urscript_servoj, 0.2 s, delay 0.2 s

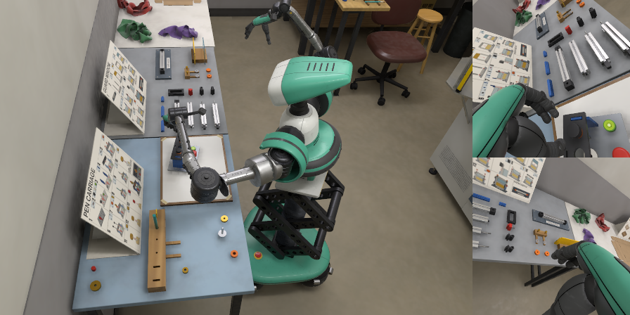R joints 126 93 -70 105 -87 98 -168, 404 -459 329, 0 1 -100, 100 0 0, 96, tips 15 -12 123, 21 106 124, 4 106 125, -13 107 122, -28 104 102. L joints 103 55 -84 106 91 -60 4, 540 120 141, 0 -1 -100, -67 74 -1, 31, tips 15 -24 124, 24 -70 125, 7 -69 125, -10 -40 66, -21 -40 59. Torso joints 198. Base. Camera -90 1158 1286, 22 -64 -73, -92 -38 6
servoj([2.1977, 1.6264, -1.2304, 1.8317, -1.5171, 1.7059, -2.9271]) # right
rq_move(0) # right
set_thumb([0.015, -0.012, 0.123]) # right
set_index([0.021, 0.106, 0.124]) # right
set_middle([0.004, 0.106, 0.125]) # right
set_ring([-0.013, 0.107, 0.122]) # right
set_little([-0.028, 0.104, 0.102]) # right
servoj([1.7980, 0.9599, -1.4673, 1.8466, 1.5967, -1.0471, 0.0621]) # left
rq_move(173) # left
set_thumb([0.015, -0.024, 0.124]) # left
set_index([0.024, -0.070, 0.125]) # left
set_middle([0.007, -0.069, 0.125]) # left
set_ring([-0.010, -0.040, 0.066]) # left
set_little([-0.021, -0.040, 0.059]) # left
set_torso([0.198])
set_base([0.000, 0.000, 0.0000])

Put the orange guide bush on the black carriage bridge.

servoj([2.1987, 1.6286, -1.2294, 1.8335, -1.5160, 1.7068, -2.9272]) # right
servoj([1.7989, 0.9594, -1.4665, 1.8465, 1.5991, -1.0517, 0.0633]) # left
rq_move(174) # left
set_little([-0.021, -0.039, 0.060]) # left
set_base([-0.001, 0.000, 0.0034])
